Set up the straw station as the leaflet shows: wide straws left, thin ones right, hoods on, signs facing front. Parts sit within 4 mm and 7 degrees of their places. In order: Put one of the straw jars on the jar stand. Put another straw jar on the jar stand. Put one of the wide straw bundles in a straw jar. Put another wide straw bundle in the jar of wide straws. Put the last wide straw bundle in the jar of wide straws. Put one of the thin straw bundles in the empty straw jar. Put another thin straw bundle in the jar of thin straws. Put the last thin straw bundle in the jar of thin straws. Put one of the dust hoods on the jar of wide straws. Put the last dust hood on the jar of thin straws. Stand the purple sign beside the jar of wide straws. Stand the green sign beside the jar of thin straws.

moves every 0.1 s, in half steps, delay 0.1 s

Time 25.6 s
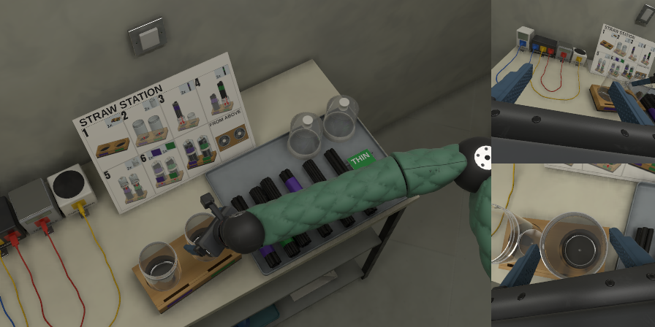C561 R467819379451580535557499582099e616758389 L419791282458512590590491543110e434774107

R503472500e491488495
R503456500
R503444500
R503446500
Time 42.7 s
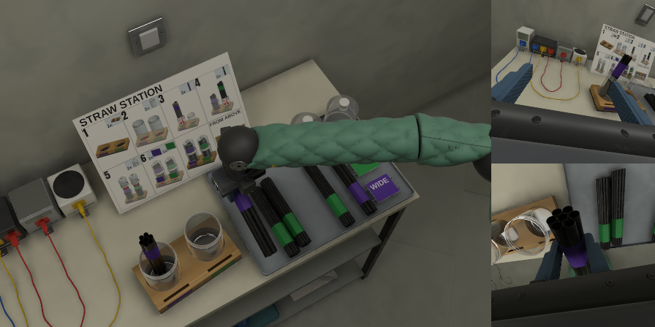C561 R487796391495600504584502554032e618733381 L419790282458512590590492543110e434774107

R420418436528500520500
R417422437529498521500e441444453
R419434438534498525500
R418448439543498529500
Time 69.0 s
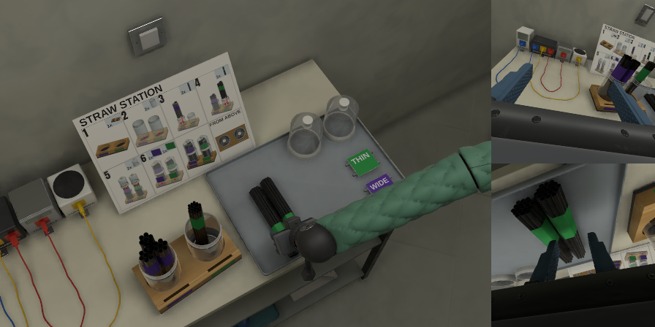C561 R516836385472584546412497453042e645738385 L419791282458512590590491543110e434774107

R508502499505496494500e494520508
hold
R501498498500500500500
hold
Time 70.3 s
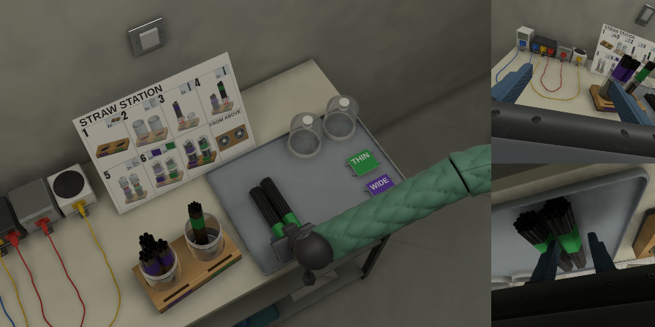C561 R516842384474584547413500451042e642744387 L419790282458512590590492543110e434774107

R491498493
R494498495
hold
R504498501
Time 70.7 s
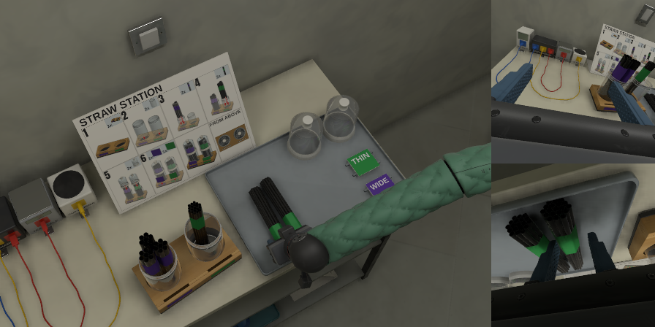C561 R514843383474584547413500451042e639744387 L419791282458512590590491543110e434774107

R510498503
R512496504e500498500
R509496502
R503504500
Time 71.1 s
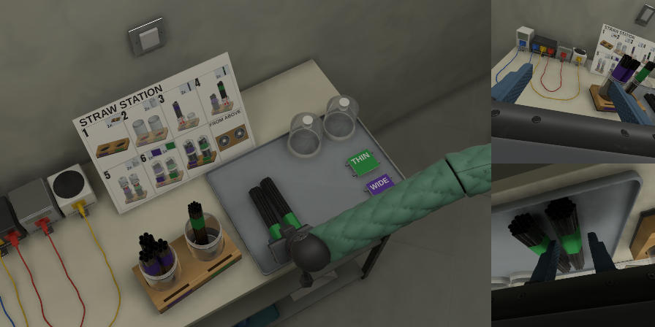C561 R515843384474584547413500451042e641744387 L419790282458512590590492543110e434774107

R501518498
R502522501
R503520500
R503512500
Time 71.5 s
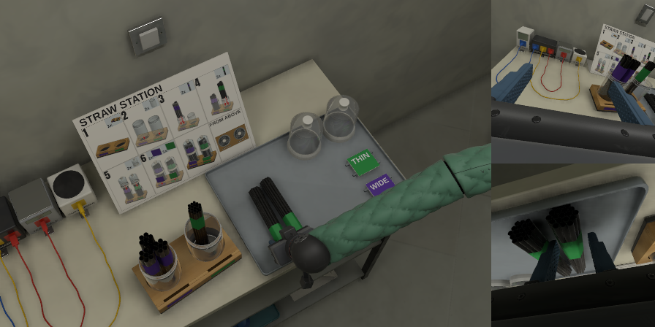C561 R515846384474584547413500451042e640745388 L419791282458512590590491543110e434774107

hold
hold
hold
hold
R503498500500500500478
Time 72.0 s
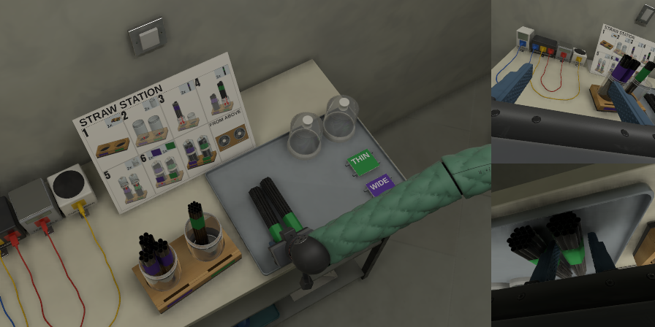C561 R515848384474584547413500451042e639746388 L419790282458512590590492543110e434774107

hold
hold
hold
R501494498
R503486500
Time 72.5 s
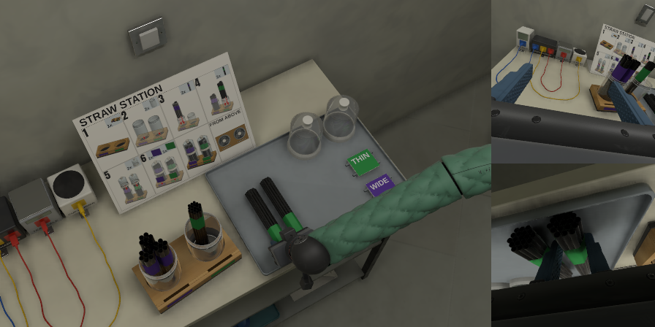C561 R515848384474584547413500451033e639746388 L419790282458512590590492543110e434774107

R503476500
R501456498499502502500
R498440499499504504500e505474491
R493426499497514510500e503472490
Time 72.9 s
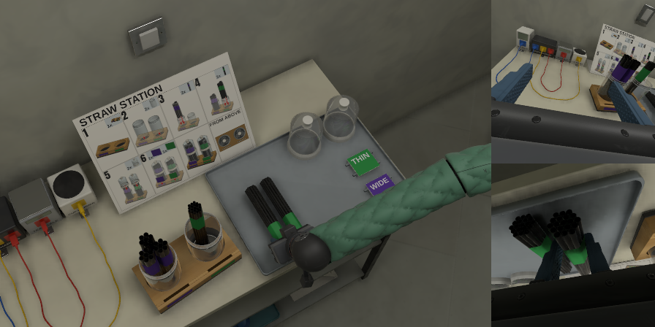C561 R515841383474584547412499452033e641744387 L419790282458512590590492543110e434774107

R487422497496524517500e501480493
R478426495492538527500e493492497
R471434495490548535500e484502500
R468440495488554541500e483504502
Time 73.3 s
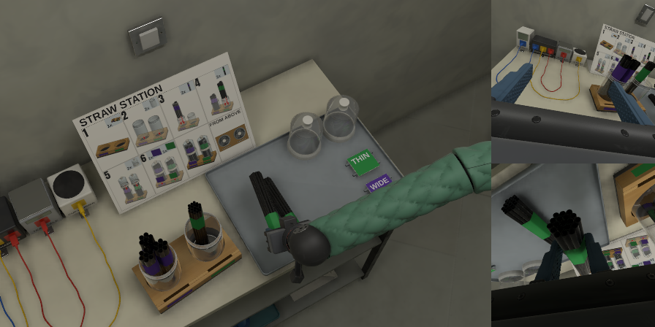C561 R511826383471582549405484472033e643739385 L419790282458512590590492543110e434774107

R467440494485556544500e480506502
R465436493485556544500e478506503
R464436494484556546500e475508503
R465438495484554549500e475510503
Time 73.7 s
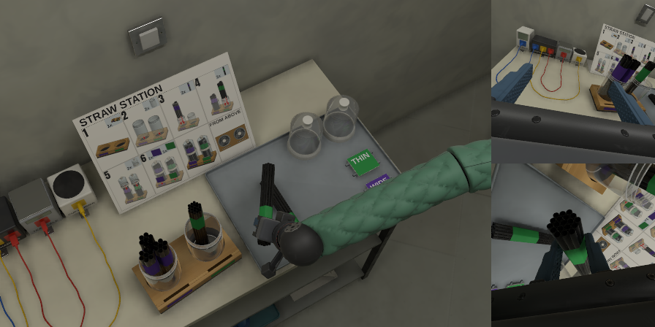C561 R503814382467578553413454514033e640739385 L419791282458512590590492543110e434774107

R467440494484554549500e473510504
R467440494483552547500e472508503
R467438494483550547500
R465436493480550551500
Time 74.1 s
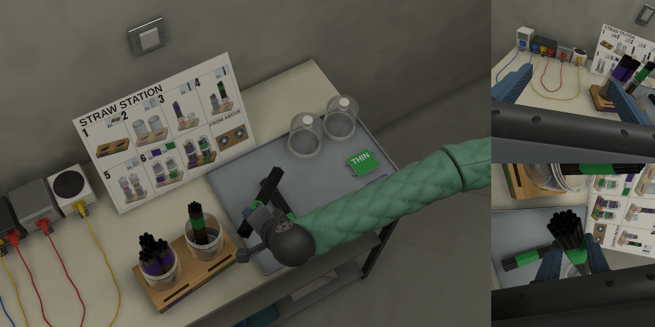C561 R495800380462572558451431553033e635740386 L419791282458512590590492543110e434774107

R467438494480550551500
R467438494477550551500
R467436494477548551500e464508500
R465436493479546552500e463506498
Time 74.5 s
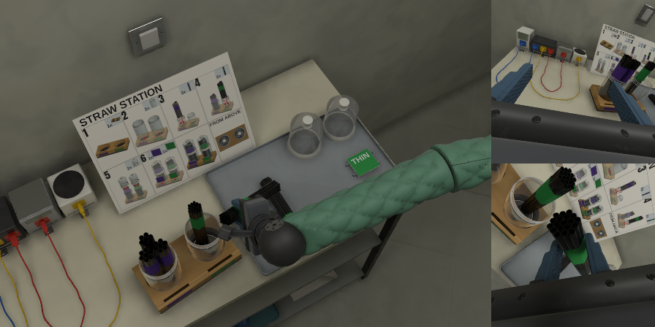C561 R488788379459568561495431572033e631742386 L419790282458512590590492543110e434774107

R467438494479546552500e460510499
R464442494476546555500e456518501
R462446493475544554500e453520501
R456456491475542554500e446524500
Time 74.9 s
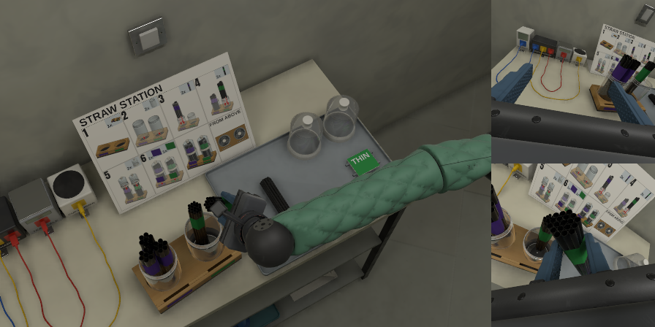C561 R480776378455562565543452576033e624743386 L419790282458512590590492543110e434774107

R452470490476540552500e437530498
R452482490478536549500e436534497
R455490489481530543500e441534497
R468494492486522530500
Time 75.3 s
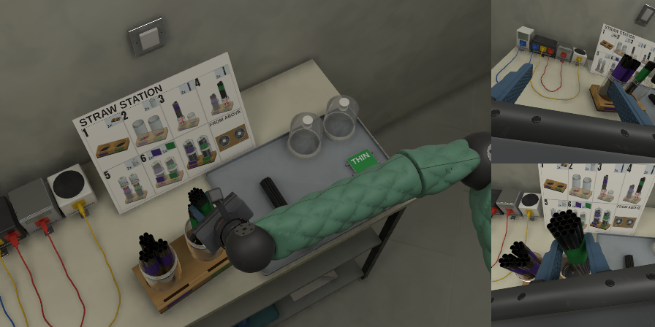C561 R469771376452556568575486565033e614748386 L419791282458512590590491543110e434774107

R479496494489514520500
hold
R500496500499502504500
R503498500
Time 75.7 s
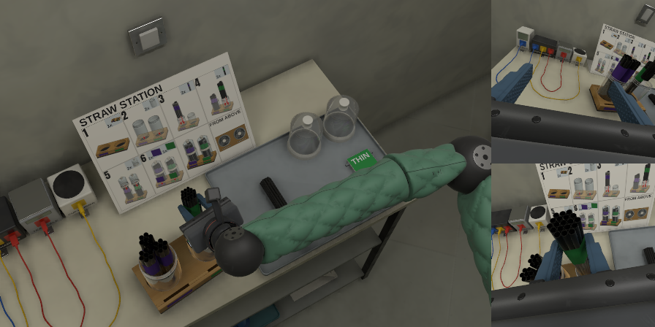C561 R465771375451554568581499558033e608752386 L419790282458512590590492543110e434774107

hold
hold
R503506500
R504520498
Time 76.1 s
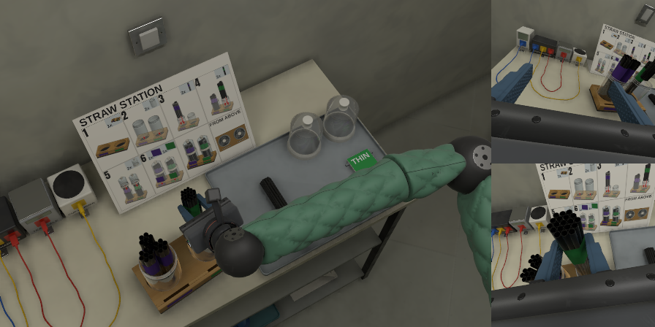C561 R465771375451554569581500558033e608752386 L419790282458512590590492543110e434774107

R504546498
R503570500
R503588500e488548508
R503596500e488552508
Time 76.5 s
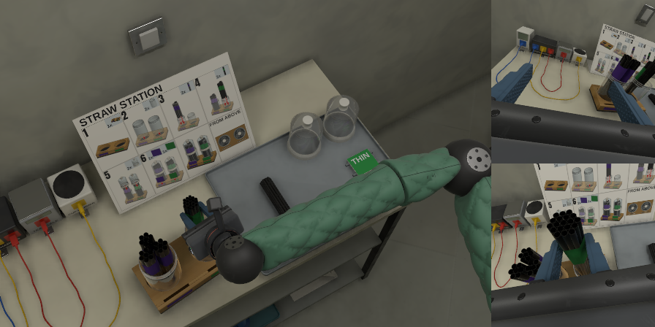C561 R465786375451554568581500558033e608759387 L419791282458512590590492543110e434774107

R503592500e491550508
R504588498e488550506
R504566498
R503544500
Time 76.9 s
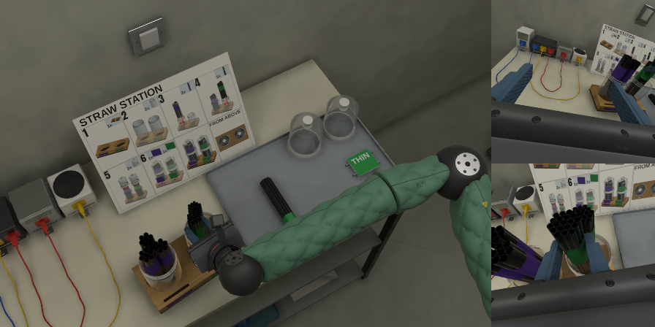C561 R465803375451554569581500558033e607766389 L419791282458512590590491543110e434774107

R503524500
R503512500
R503502500
hold
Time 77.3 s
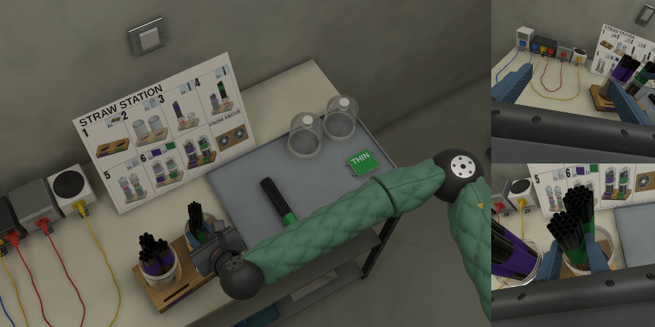C561 R465808375451554569581500558033e607771389 L419790282458512590590492543110e434774107

hold
R503498500500500500512
hold
hold
hold
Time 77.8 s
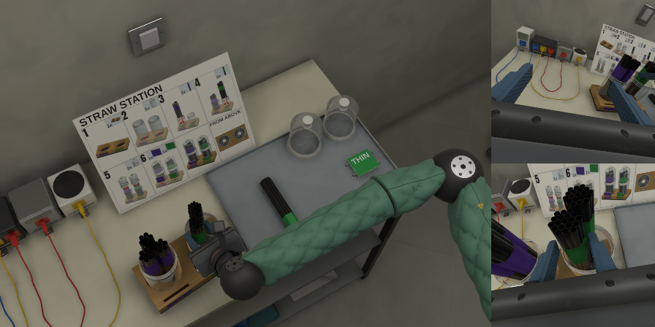C561 R465808375451554569581500558045e607771389 L419791282458512590590492543110e434774107

R505492497
R509488492
R516482480
R525474469
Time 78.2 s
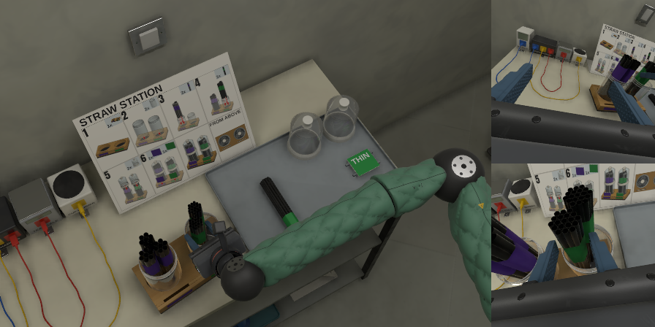C561 R466806373451554569581500558045e607770389 L419790282458512590590492543110e434774107

R533472465502496494500e502478497
R539476470506492487500e510470497
R543486481512482476500e521466499
R544504497519474464500e524466499
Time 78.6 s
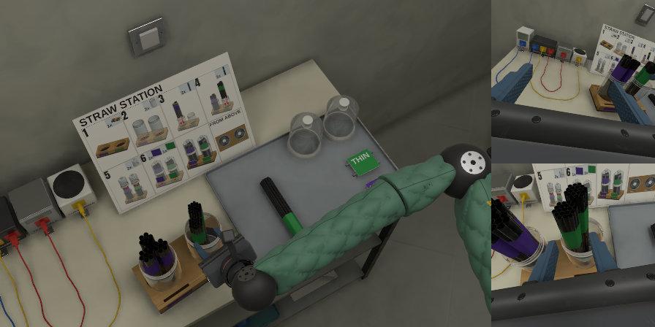C561 R473802367452555568578493562045e610765389 L419790282458512590590492543110e434774107

R545516511523466455500e530464498
R547524517525460446500
R547526522525458446500
R545528523525456446500
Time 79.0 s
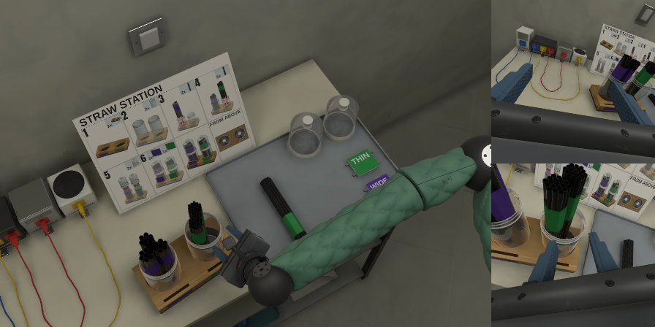C561 R482806370454560566552458574045e618757389 L419790282458512590590492543110e434774107

R547528522524456445500e534466496
R548528523524454445500e533462493
R547528522524452448500e529466492
R547528522523450449500
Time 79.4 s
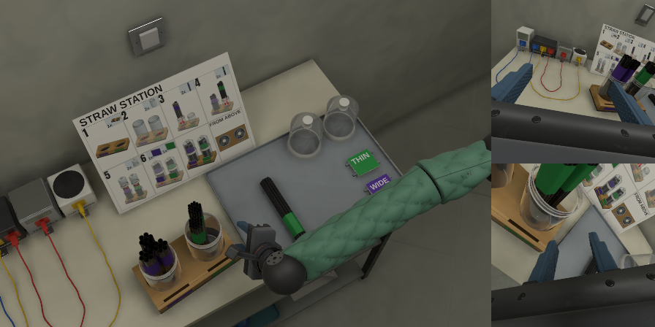C561 R491813374458566562504433574045e627749388 L419791282458512590590491543110e434774107

R548528523521450448500
R548528523521450448500
R547528522520450449500e520472491
R545528523519448451500e523472490
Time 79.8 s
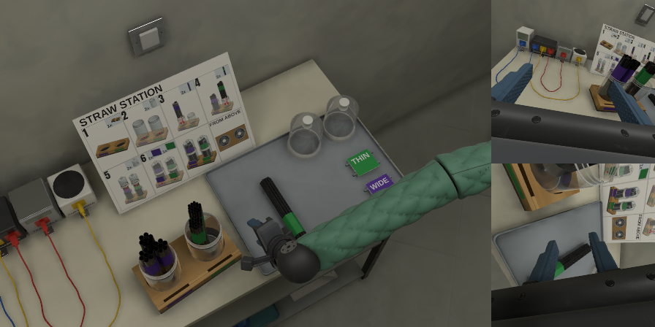C561 R502820380462572558448432551045e636741386 L419790282458512590590492543110e434774107

R547526522519448451500e522476492
R548528523519446451500e522478492
R547528522517444453500e517478491
R547528522516444454500e519488495
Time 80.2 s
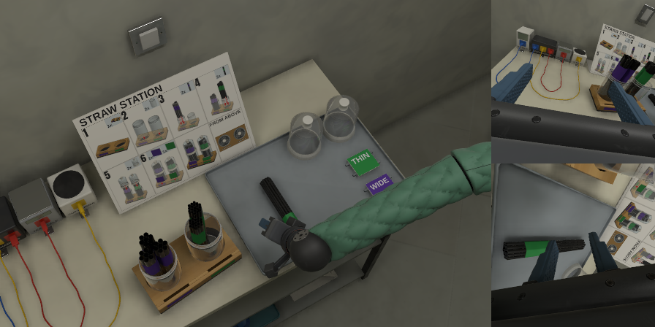C561 R510826384466576555417449520045e641737384 L419790282458512590590492543110e434774107

R547526522516444454500e531516507
R549528522516442454500e531528509
R545528521514446457500e533540513
R541522520513448462500e527528508
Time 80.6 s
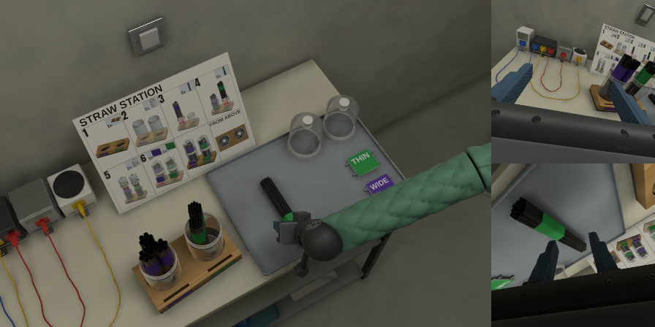C561 R519832389470581550405479477045e649738385 L419790282458512590590492543110e434774107

R532518515508460471500e518522507
R522510510506472479500e515528510
R513506503503484490500e507534511
Re499522507
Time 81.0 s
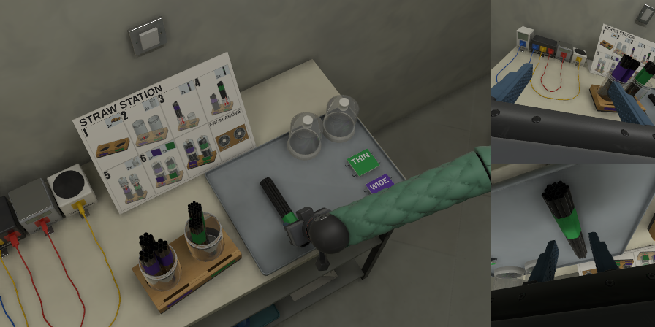C561 R525836392473584547413499451045e656745386 L419790282458512590590492543110e434774107

R504498501
hold
hold
R502504501
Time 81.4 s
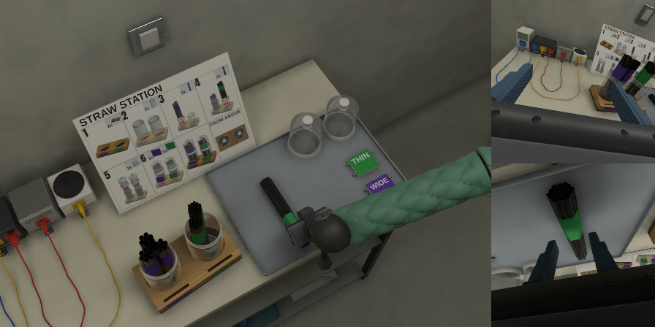C561 R525836392473584547413500451045e656745387 L419790282458512590590492543110e434774107

R502512501
R502526501
R503536500500500500500
R503538500
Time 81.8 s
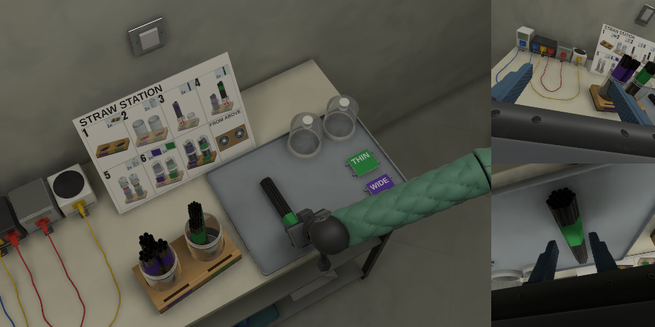C561 R525842392473584547413500451045e655748388 L419790282458512590590492543110e434774107

R503534500
R503524500500500500500
R503512500
R503504500
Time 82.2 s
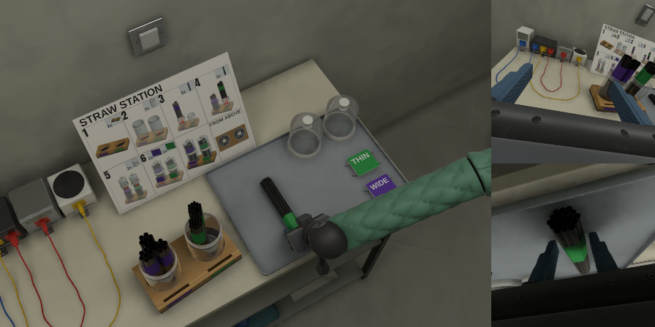C561 R525847392473584547413500451045e654751389 L419790282458512590590492543110e434774107

hold
hold
hold
R503498500500500500475
hold
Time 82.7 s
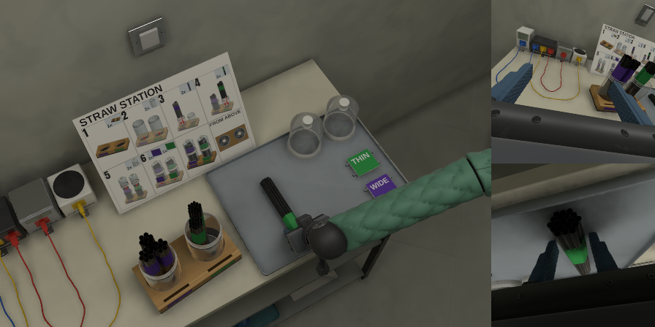C561 R525848392473584547413500451045e654752389 L419790282458512590590492543110e434774107

hold
hold
R501490498
R501480498
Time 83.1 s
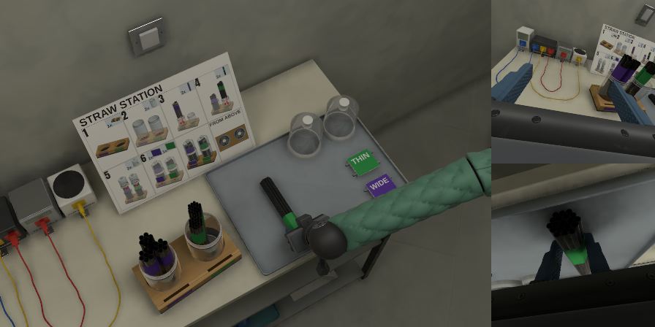C561 R525848392474584547413500451033e654752389 L419790282458512590590492543110e434774107

R500462500e501482496
R500444500498502503500e502474491
R494426498494508508500
R484416495488516518500
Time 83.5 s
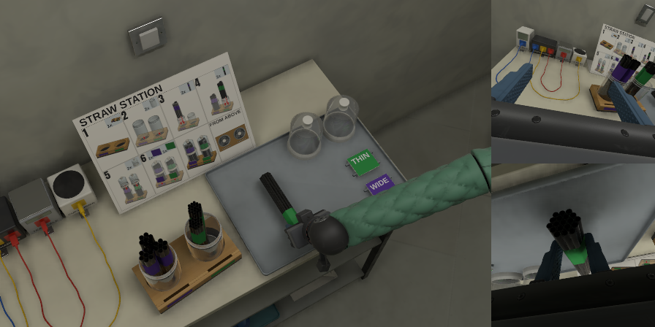C561 R525839392473584547412498452033e655748388 L419790282458512590590491543110e434774107

R471412492479526529500
R460418489470534538500e508502499
R453420488462540541500e502506501
R449420487457544545500e500510503
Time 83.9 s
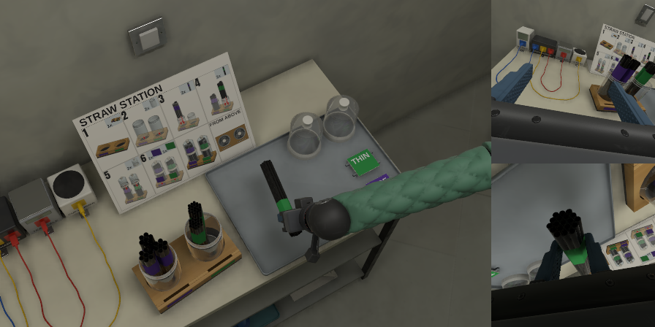C561 R517822390463585539408472474033e659746386 L419790282458512590590492543110e434774107

R450420488455544543500
R450418486453544542500
R450418486452542538500
R450420486448542536500e485510506
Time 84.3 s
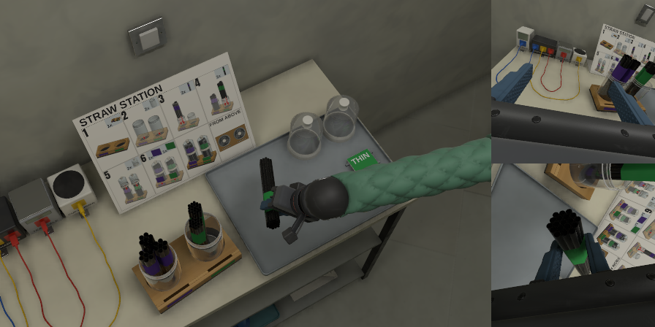C561 R506805387448582525419443518033e660747387 L419790282458512590590492543110e434774107

R450420486447542534500e483506505
R450416486444542535500e481508505
R452418487444538532500e478510505
R452418487441536529500e474512507
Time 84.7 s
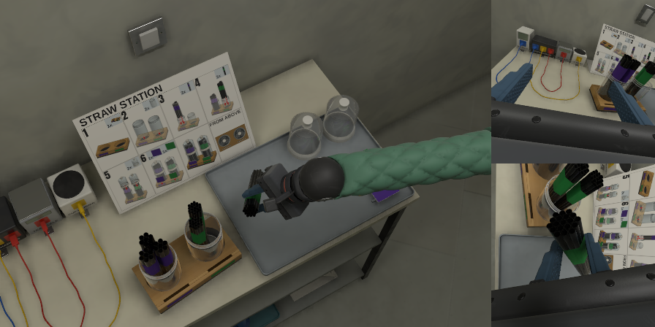C561 R495789385435575512446443562033e658748387 L419791282458512590590491543110e434774107

R447424486438536527500e467508507
R441436484437534524500
R436450484440532524500
R436468484445526520500
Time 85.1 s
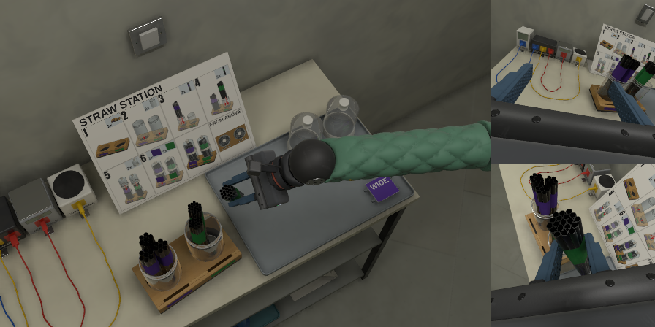C561 R481773381422562498478476595033e650750389 L419791282458512590590491543110e434774107

R446482488455520515500
R463492491468514511500
R481494492482508506500
hold
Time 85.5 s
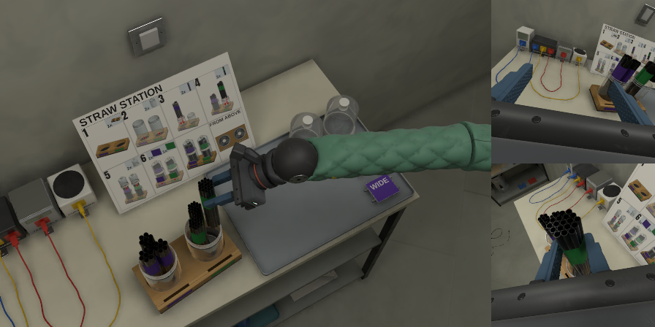C561 R472772379416554492490499600033e644753390 L419791282458512590590491543110e434774107

R503496500499500502500
hold
hold
R503504500
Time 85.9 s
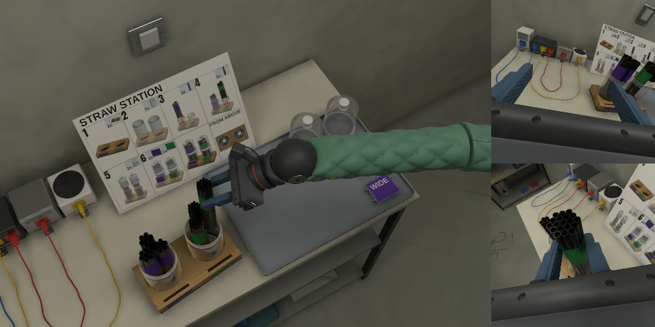C561 R472771379416554492490500600033e644753390 L419790282458512590590492543110e434774107

R502518497
R504546498e493518505
R504570498e492526507
R504590501e493538509
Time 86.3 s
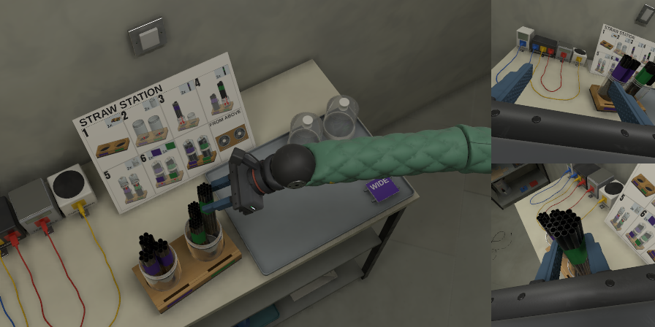C561 R472781379416554492490499600033e644756391 L419790282458512590590492543110e434774107

R503598500e490544510
R503594500e488542508
R502588497
R504564498
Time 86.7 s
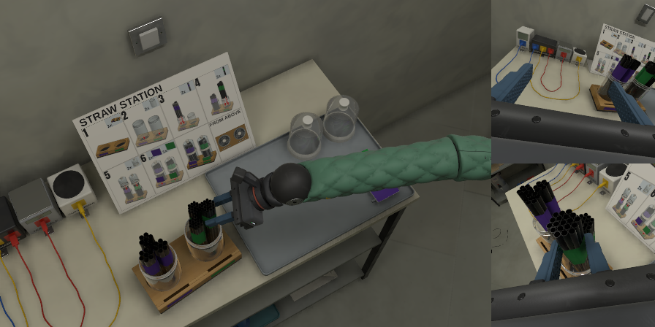C561 R472799379416554492490500600033e644762392 L419791282458512590590491543110e434774107

R504544498
R503522500
R501512498
hold
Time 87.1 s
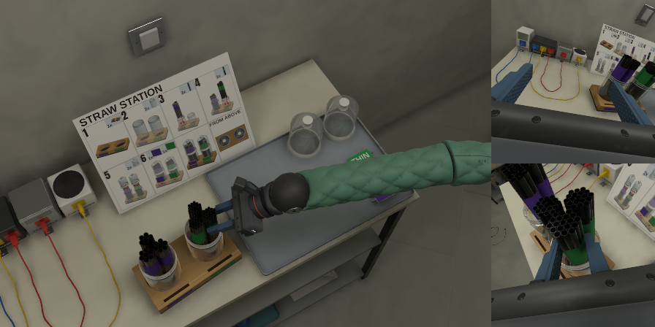C561 R472807379416554492490499600033e644766393 L419790282458512590590492543110e434774107

hold
hold
R503498500500500500513
hold
hold
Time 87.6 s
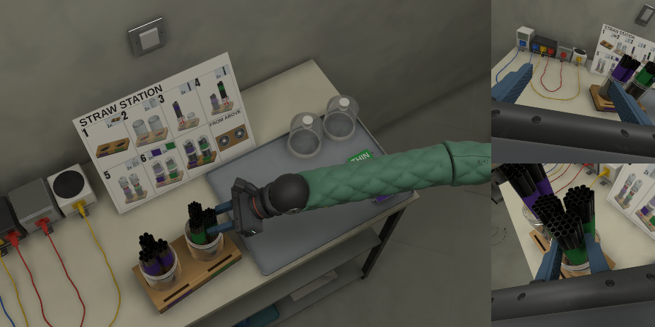C561 R472808379416554492490500600041e644767393 L419790282458512590590492543110e434774107

hold
R508494499
R516490500
R527482501
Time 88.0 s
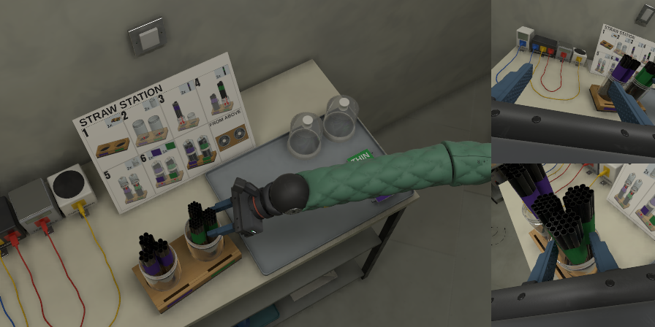C561 R472808379416554492490499599046e644767393 L419791282458512590590491543110e434774107

R540472504
R554468515498504496500e537490496
R563472530496510492500e546482493
R567482554493518487500e545482492
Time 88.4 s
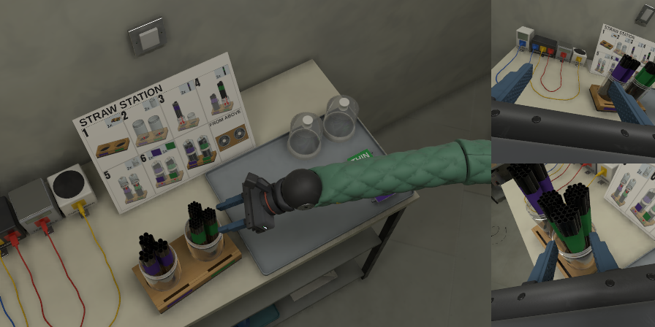C561 R480804381417555493491500600046e652765392 L419790282458512590590492543110e434774107

R571498577489528478500e537480492
R572506599489536476500e530476491
R573512610487542474500e523472490
R576512617490548474500e517474491
